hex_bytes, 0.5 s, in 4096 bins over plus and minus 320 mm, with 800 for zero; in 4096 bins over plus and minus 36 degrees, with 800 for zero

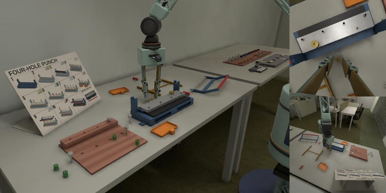R 32 445 1084, 1 100 -1, -96 1 -29, 39. Base. Camera 486, 0 39 92, 100 0 0

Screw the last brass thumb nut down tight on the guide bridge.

7FB80184E7FC8027CAE42800800800
